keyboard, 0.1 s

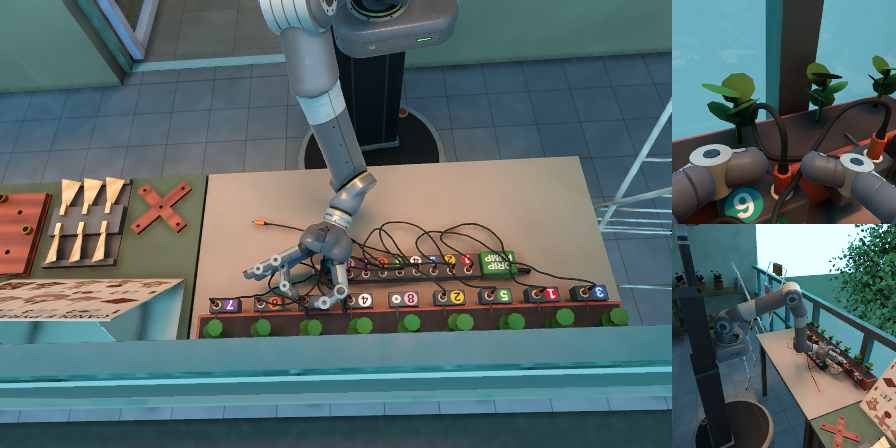R -130 897 232, -41 25 -88, -91 0 42, 24, tips 0 -25 158, 30 123 158, 0 22 160, -30 124 157. Base. Camera 1009, -6 91 41, 100 7 0

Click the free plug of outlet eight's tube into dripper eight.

> d1 r1 w2 x1
